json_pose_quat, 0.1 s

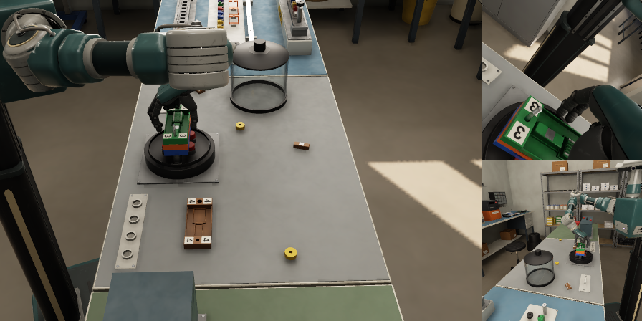R 320 -110 113, 1 1 -100, -94 33 0, 67, tips 15 5 124, 24 87 126, 7 87 125, -10 40 61, -22 40 56. Base. Camera 106 -1089 832, 28 71 -65, 93 -37 0
{"arm": {"position": [0.320, -0.110, 0.113], "rotation": [0.006, -0.577, 0.817, 0.002], "gripper": 0.067, "thumb": [0.015, 0.005, 0.124], "index": [0.024, 0.087, 0.126], "middle": [0.007, 0.087, 0.125], "ring": [-0.010, 0.040, 0.061], "little": [-0.022, 0.040, 0.056]}, "base": [0.000, 0.000, 0.000]}

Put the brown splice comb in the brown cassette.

{"arm": {"position": [0.320, -0.109, 0.131], "gripper": 0.063, "thumb": [0.015, 0.008, 0.124], "index": [0.024, 0.085, 0.125], "middle": [0.007, 0.084, 0.125], "ring": [-0.010, 0.040, 0.066], "little": [-0.021, 0.039, 0.060]}}
